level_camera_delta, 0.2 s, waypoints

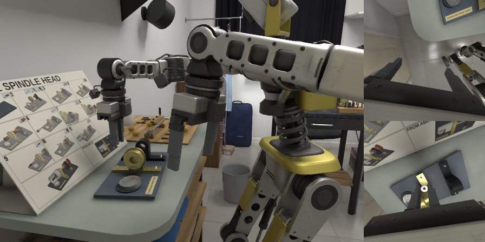R -199 256 757, 0 100 1, 33 -1 94, 17. L 17 198 478, -15 99 -2, 58 10 81, 110. Base. Camera 1229, -1 26 97, 100 2 0

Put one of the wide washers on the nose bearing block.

R494540489500497501496 L501500499501501500500 B500500500
